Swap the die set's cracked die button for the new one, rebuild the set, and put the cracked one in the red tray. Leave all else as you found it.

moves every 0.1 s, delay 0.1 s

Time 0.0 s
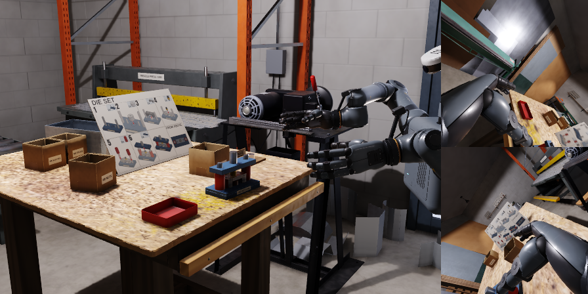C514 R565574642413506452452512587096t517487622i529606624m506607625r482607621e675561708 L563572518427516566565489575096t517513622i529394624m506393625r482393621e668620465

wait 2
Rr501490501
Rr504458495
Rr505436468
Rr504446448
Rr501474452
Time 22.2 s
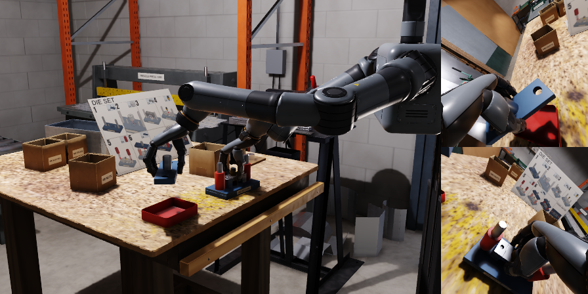C514 R510611599500600498425501566033t517521624i526571625m506571625r487540566e583564658 L463590549500600500600500497048t517487624i526423625m506423625r485423622e562543498

Rt503529490i499482494m500483493
R503494500i499483495m500485494r500500497 Lt504465491r500505498
R503487500t503530490i498482495m500483494r500500497
R502476500500500501500
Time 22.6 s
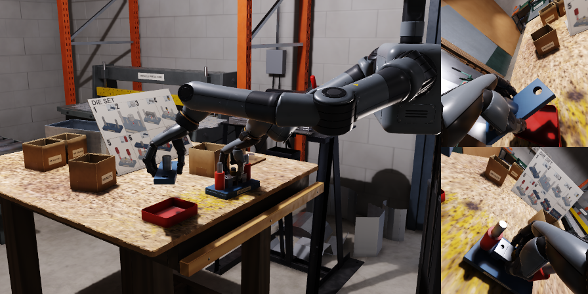C514 R510610599501600498425502566030t517523623i526569624m506569624r487540563e583564659 L463591549500600500600500497048t517487624i526422625m506423625r485423621e562543498

R502466500r500500497
R503460501t503529491r500500497
R503458502t503528492i499484496m500485495e493485504
R501455506t503526492i499485496m500486495r500501497e492483505 Lr500504500
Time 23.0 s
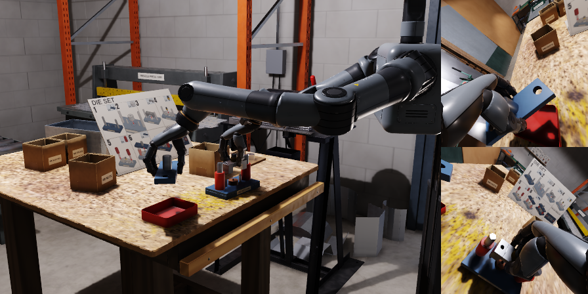C514 R510595599500600498425501566030t517522624i525568625m506568625r487540559e580559660 L463590548500600500600500497048t518487624i526422625m506423625r485423621e562543498

R500453510t502524493i499486496m500487495e493483507
R501455519t502522494i499487496m500488495e496485513
R503460529t502520495i499488497m500489496r500501499e500488520
R506474538t502520495i499489497r500502499e507495528
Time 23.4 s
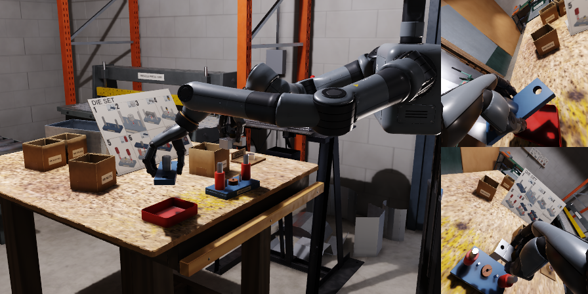C514 R509577607500600498424501566030t517521623i525568625m506568625r487541557e579553666 L463590548500600500600500497048t518487624i526422625m506423625r485423621e562543498

R510489545t502520495e514501535
R514503546t502522495e520507537
R517513544501500500500t503524493i499487496m500488495e524511536
R520520540t503526493m500487495e527512534
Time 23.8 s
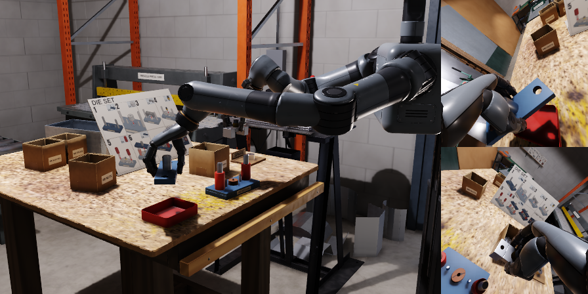C514 R514578627500600499424501565030t517521624i525568625m506568625r486543556e587556681 L463590549500600500600500497048t518487624i526422625m506423625r485423621e562543498

R523523535i499486496e530512531
R525527531501500499500t503527492e531511528
R525530529
R524533525m500487495
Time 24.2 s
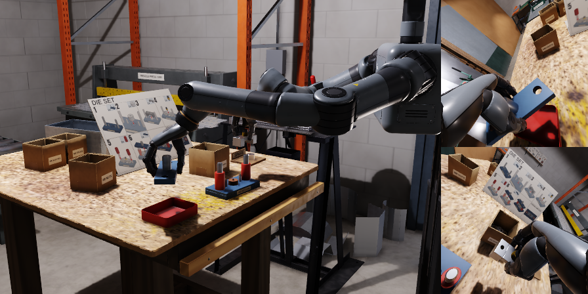C514 R523591641500600500424501565030t517521623i525568625m506568625r486543556e601561694 L463590549500600500600500497048t518487624i526422625m506423625r485423621e562543498

R523535521500499500500
R520537515
R515537510t503526493e519508507
R509530505e511506502 Lt502466492m500511497
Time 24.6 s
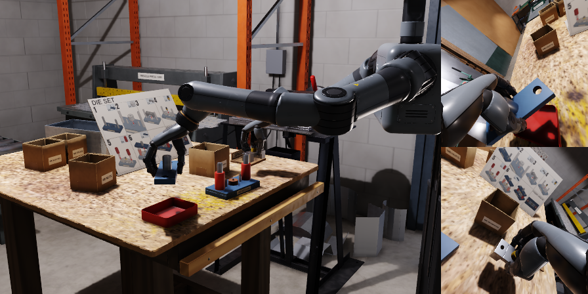C514 R531608648500600499424501565030t517521623i525568625m506568625r486543556e613566700 L463590549500600500600500497048t518487624i526422625m506423625r485423621e562543498

R505522502e505505499
R503514499t503524493i499487496m500488495e502504498
R502508500t503523494i499488497e501503498
R502503500m500488496e500501499
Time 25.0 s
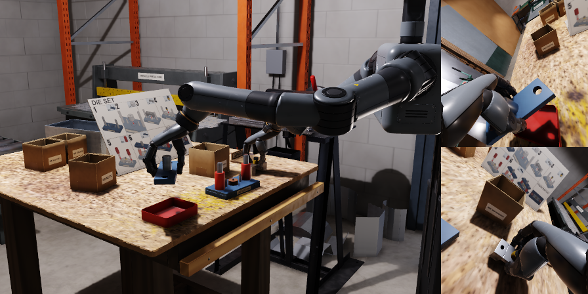C514 R531616649500600499424501565030t517521624i525568625m506568625r486543556e614568699 L463590549500600500600500497048t517487624i526422625m506423625r485423621e562543498

Rt503524494e499500500
Ri499487497
hold
hold
R503501500t501513497i499493498m500493497
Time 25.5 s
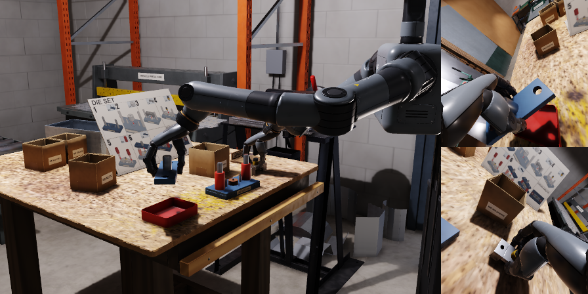C514 R531616649500600500424500565030t517521624i525568625m506568625r486543556e614568699 L463590549500600500600500497048t517487624i526422625m506423625r485423621e562543498

R503500500t500501500i500499500m500499500
Rt500499500i500501500m500501500
R502498500t500498500i500502500m500501500
R502490500t500498500i500502500m500502500
R501482498500500501500t500498500i500502500m500502500
R499478491500500503500t500494500i501508500m500509500r500499503
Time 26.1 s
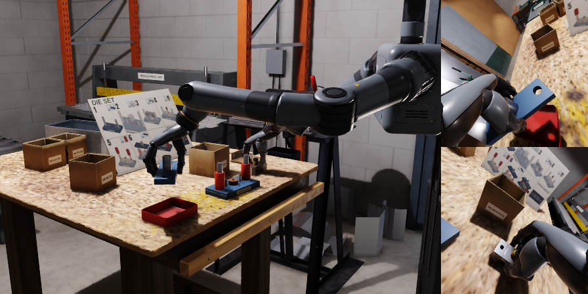C514 R531614648500600499424500565036t517519624i526571625m506571625r486543556e614567699 L463590549500600500600500497048t517487624i526422625m506423625r485423621e562543498

R497478482499500505500t500489500i501513500m500513500r500499505
R494478471499500507500t500489500i501513500m500513500r500499505e483502487
R492479462498501509500t500493500i501508499m500508499r500499505e478503481
R490481457498500508500r500499505
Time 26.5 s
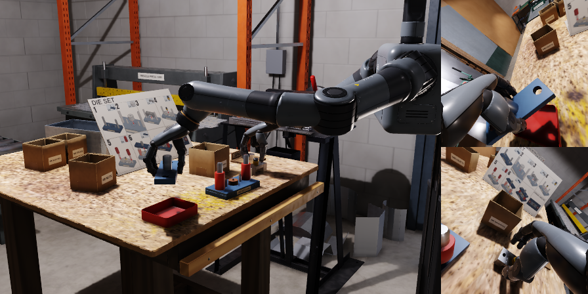C514 R528605639492600498424495565059t517509624i527584625m506584625r487542561e607568694 L463590549500600500600500497048t517487624i526422625m506423625r485423621e562543498

R489483455499500505500r500499504
R488487454r500499503
R485491455499500499500r500499502e469498461
R481497457500500495500e469493458
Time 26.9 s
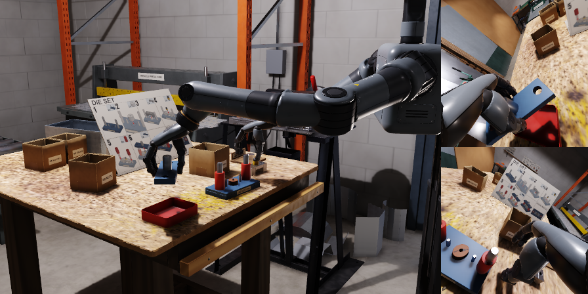C514 R522598618486599497425492566062t517507624i527586624m506586624r487541566e594569678 L463590549500600500600500497048t517487624i526422625m506423625r485423621e562543498

R478502459501500493500e471491454
R478509466501500492500e478491459
R481515476500500493500
R488518488
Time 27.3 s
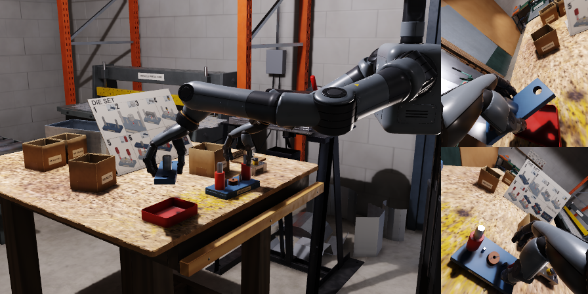C514 R513601602498600498425499566062t517507624i527586624m506586624r487540567e584565660 L463590548500600500600500497048t517487624i526422625m506423625r485423621e562543498

R496517497500500499500
R501511501
hold
hold
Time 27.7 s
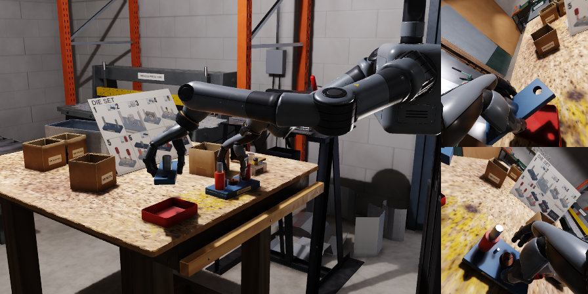C514 R510608599501600498425501566062t517507624i527586624m506586624r487540567e584566657 L463590549500600500600500497048t517487624i526422625m506423625r485423621e562543498

hold
R502506501t500503500i500497500m500497500
R502512502t500508500i499491500m500492500
R502514502t500512500i499487500m500488500
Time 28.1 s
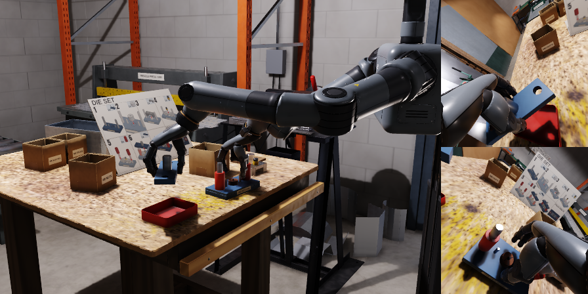C514 R510610600500600498425501566060t517508624i527584624m506585624r487540567e585567658 L463590548500600500600500497048t517487624i526422625m506423625r485423621e562543498

R502512501t500511500i499488500m500488500
R502508500t500510500i499489500m500488500
R502505500t500510500i499489500m500488500
Rt500510500i500496500m500495500
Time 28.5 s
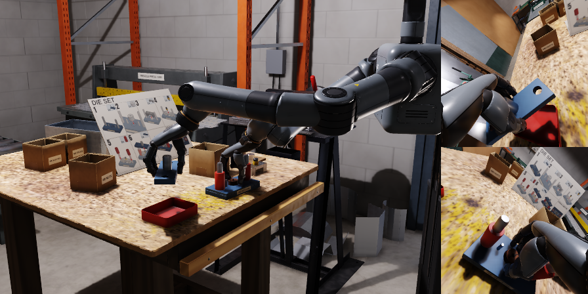C514 R510615600500600498425501566032t517521624i526570624m506570625r487540567e585569657 L463590549500600500600500497048t517487624i526422625m506423625r485423621e562543498

Rt500509500i500496500m500495500
Rt501505498i500497499m500497498
Rt502516495i499490497m500491496r500500498
R501495501t503527490i499485495m500486493r500500497
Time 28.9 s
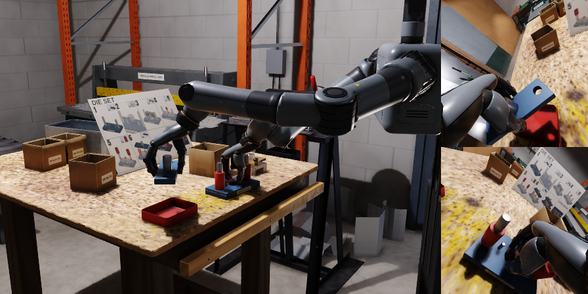C514 R510615600500600498425501566025t517524624i525566624m506566624r487540566e585569657 L463590548500600500600500497048t517487624i526422625m506423625r485423621e562543498

R502487501t503529489i499485495m500485494
R502477501t502523493i499488497m500487496r500500497e496492504
R504469501500499501500t501520494m500488496r500500497e495490506
R510462499499497502500t502523493i499487496m500486495e497492509
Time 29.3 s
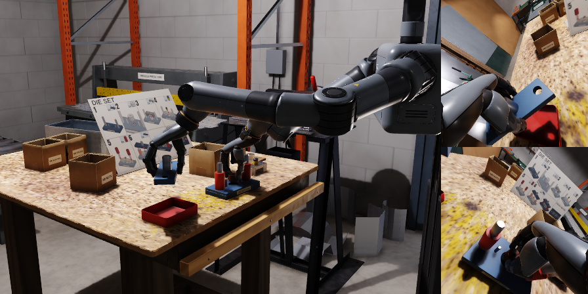C514 R510606600500600498424501565023t517525623i525565624m506566625r487540562e584566659 L463590548500600500600500497048t517487624i526422625m506423625r485423621e562543498

R519461497499494502500t502527491i499486495m500485494r500500497e499495513
R528464499500489503500t503528490i499485495e503497520
R535470501500485504500t503527491i499486496r500500497
R536479506500484504500r500501498
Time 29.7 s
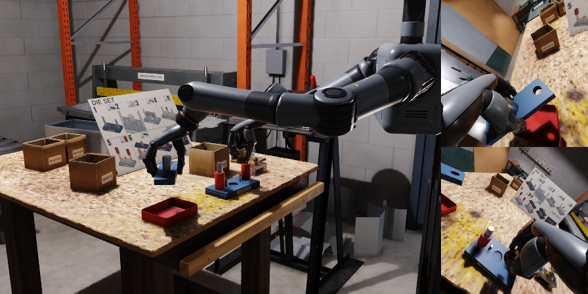C514 R521592599495600497415497553023t516525623i525565624m506565625r487540559e586565667 L463590548500600500600500497048t517487624i526422625m506423625r485423621e562543498

R533488510501484503500t503526491r500501498
R529496514501483502500
R527502517501483501500t503525492i499488496m500487495r500501499
R524507521502483500500t503524493e525496539
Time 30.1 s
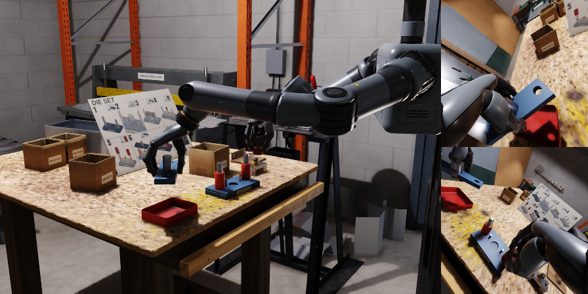C514 R533589605492600497405493530023t516525623i525564625m506565625r487541557e594566682 L463590548500600500600500497048t517487624i526422625m506423625r485423621e562543498

R521511524502483500500t503523493r500501499e528492539
R519517526502483499500r500501499
R517521528502483497500i499489496m500488495
R514526530502483496500t502523493
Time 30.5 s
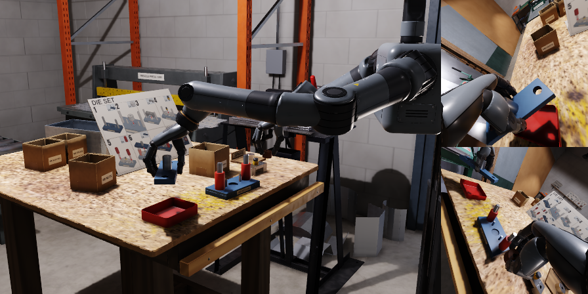C514 R540597616494600498400494504023t517525623i525564624m506565625r486542556e608562699 L463590549500600500600500497048t517487624i526422625m506423625r485423621e562543498

R512530531502484496500
R510532528501487497500
R508531523501490497500
R505526513500494498500t503524493i499488497m500487495
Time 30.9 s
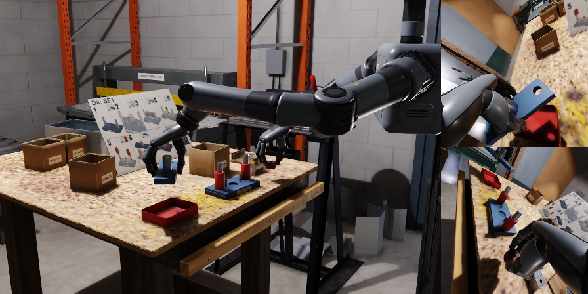C514 R544611628500600500401500483023t516525623i525565624m506565625r486543556e621558708 L463590549500600500600500497048t517487624i526422625m506423625r485423621e562543498

R503520504e504503500
R502514500
R501509500
R502504500
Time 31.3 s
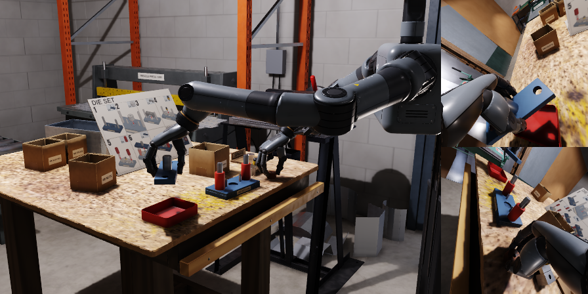C514 R544618629500600500402500481023t516525623i525564625m506565625r486543556e622560708 L463590548500600500600500497048t517487624i526422625m506423625r485423621e562543498

Rt502522493i499489496m500488495
hold
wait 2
Rt501512498i500495499m500494498
Rt500501500i500500501m500500501
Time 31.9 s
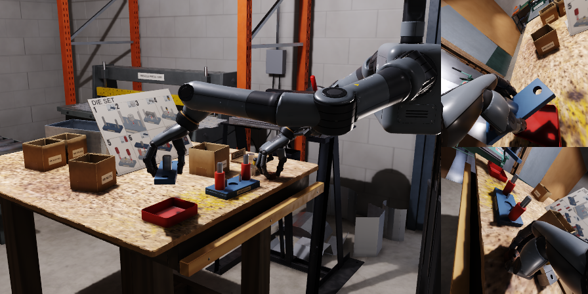C514 R544618629500600500402500481025t516524624i525565625m506565625r486543556e622560708 L463590548500600500600500497048t517487624i526422625m506423625r485423621e562543498

R502499501t500499500i500501500m500501500
R502497501t500499500i500502500m500502500
R501488501t500498499i500502499m500502499
R500476503500501501500t500498500i500503500m500503500
R498469512500505502500t500493500i501509500m500509500r500499504
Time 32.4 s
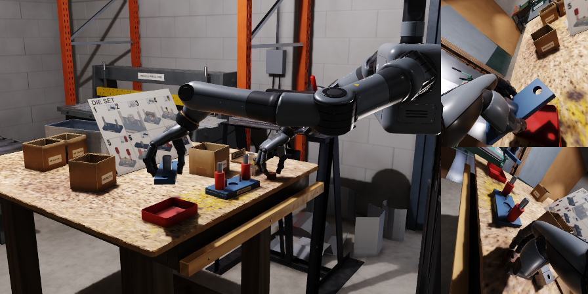C514 R544613630500600500402500482030t516521623i525567624m506568624r486543556e622558709 L463590549500600500600500497048t517487624i526422625m506423625r485423621e562543498

R497469523500510502500t501489500i501514500m500514500r500499505
R495475533500515502500t501486500i502516500m500516500r500499505
R493483538500517503500t501491500r500499506e511484509
R492490540500518503500t500495500r500499505
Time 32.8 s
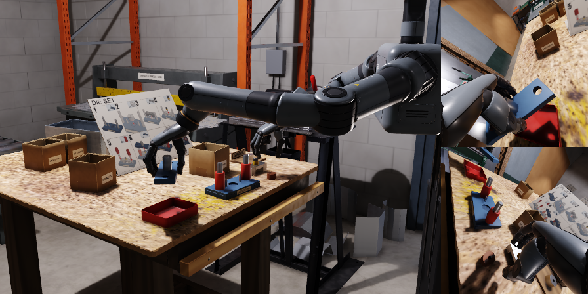C514 R541603643496600500400496502059t517509623i527583625m506584625r487541562e627551713 L463590549500600500600500497048t517487624i526422625m506423625r485423621e562543498

R492494540500518502500i500502500r500499504
R492497540500518501500i500501500
R492498541500518501500r500500501
R492499541499518500500r500500501
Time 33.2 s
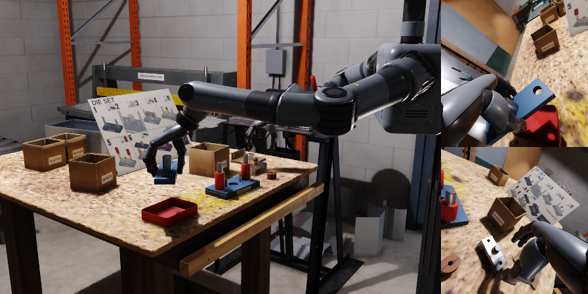C514 R536601660494600500405495530062t517507623i527585625m506586625r487540566e631548715 L463590549500600500600500497048t517487624i526422625m506423625r485423621e562543498

R491500541499519499500
R491501540500519499500e498496501
R492502539500518498500
R493504537500516497500
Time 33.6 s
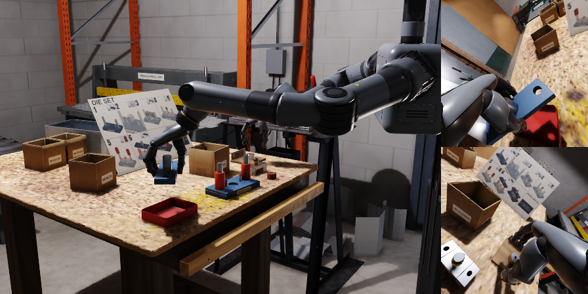C514 R532602678497600500417498555062t517507623i527586625m506586625r487540567e631546716 L463590549500600500600500497048t517487624i526422625m506423625r485423621e562543498

R493506532500514498500
R496510521500509499500
R500513510500505500500
R502509504
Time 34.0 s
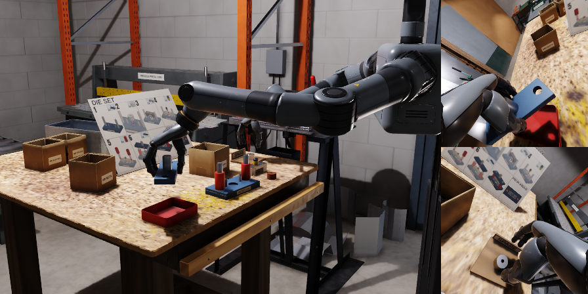C514 R529607688500600499426500567062t517507623i527586625m506586625r487540567e629548715 L463590549500600500600500497048t517487624i526422625m506423625r485423621e562543498

R502503501
hold
hold
hold
R502501495
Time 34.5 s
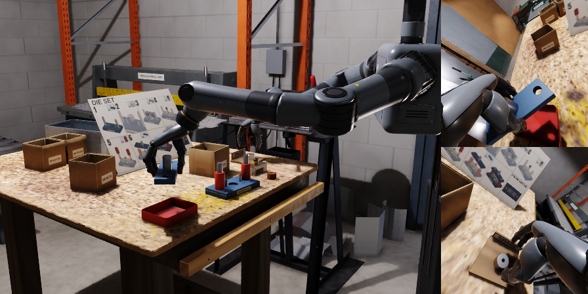C514 R529608688500600500426500568062t517507623i527586625m506586625r487540567e629549715 L463590548500600500600500497048t517487624i526422625m506423625r485423621e562543498

R502503490
R502502493
R502500497
hold
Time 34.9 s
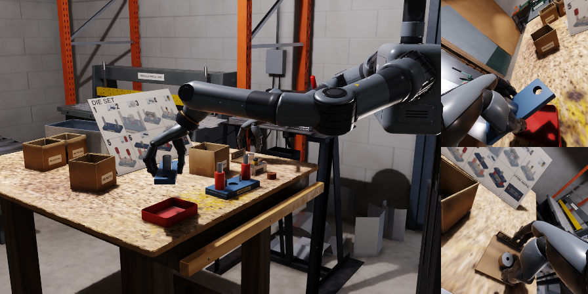C514 R529609685500600500426500568062t517507623i527586625m506586625r487540567e628550714 L463590548500600500600500497048t517487624i526422625m506423625r485423621e562543498

hold
R502499501500500500500
hold
R502500501t500504500i500497500m500497500
R502505501t500510500i499491500m500492500
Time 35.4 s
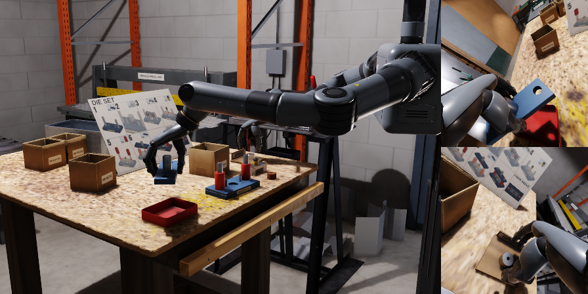C514 R530609685500600500426500567061t517508623i527585625m506586625r487540567e628550714 L463590549500600500600500497048t517487624i526422625m506423625r485423621e562543498

R502511501t500513500i499488500m500488500
R502513501t500512500i499488500m500488500
R502512502t500510500i499488500m500488500
R502509501t500509500i499488500m500488500e499501499
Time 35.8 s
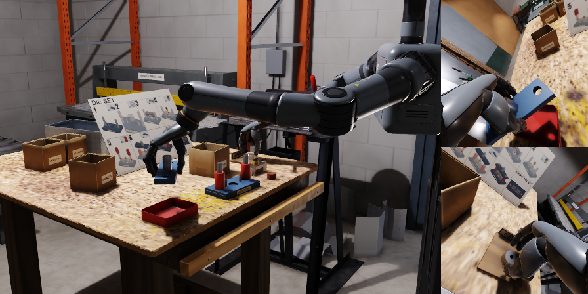C514 R529615685500600500426500568034t517521623i526571625m506572625r487540567e628553713 L463590549500600500600500497048t517487624i526422625m506423625r485423621e562543498

R502505500t500509500i500495500m500494500
Rt500498500i500495500m500495500
Rt501510497i500495498m500495497r500500499
Rt502521493i499489496m500489495r500500497
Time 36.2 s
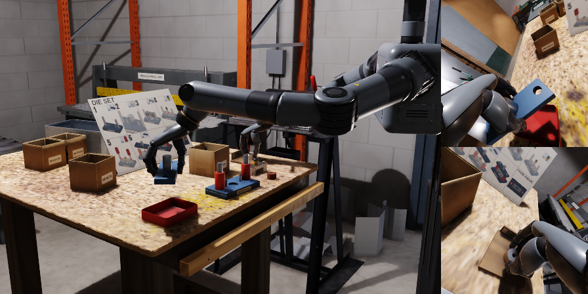C514 R529616685500600500426500568026t517523624i525565625m506566625r487540567e628553713 L463590548500600500600500497048t517487624i526422625m506423625r485423621e562543498

R502499501t503532489i499486495m500487494
R502492501r500500497
R501484500t504531489i499485495m500485494r500500497
R501474498i499484495r500500497
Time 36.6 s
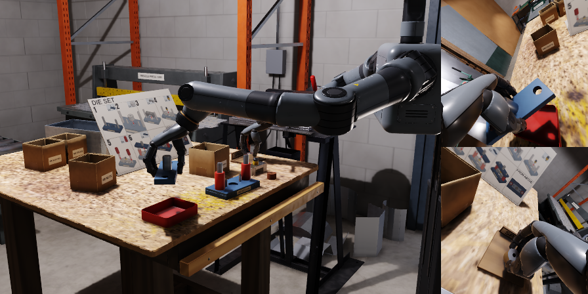C514 R529613685500600500426500568022t516526623i525565624m506565624r487540563e628551713 L463590549500600500600500497048t517487624i526422625m506423625r485423621e562543498

R500467494500500503500t504529490m500485494r500500497
R497465484500500508500
R493468472499499512500t504527491i499486496m500486495r500500497
R489472463499499516500t504526492i499487496m500487495e490507495
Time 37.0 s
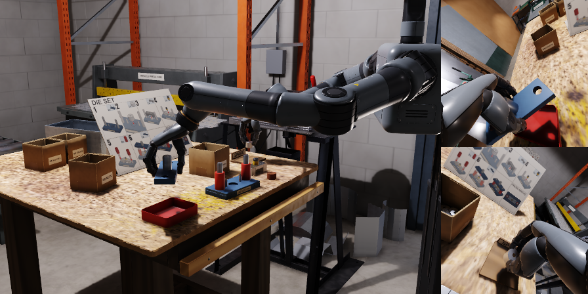C514 R527599678489599499426493567022t516526623i525564625m506565624r487540560e628550714 L463590549500600500600500497048t517487624i526422625m506423625r485423621e562543498

R486477458499500517500t504524492m500488495r500501498e484513491
R485482456500500516500t504523493i499488496e478519485 Lt501466491m500511496r499504499
R483486453500499515500t503522493i499489496m500489495r500501499e475521481
R483491452499499512500t503521494m500489496r500501499e470520476
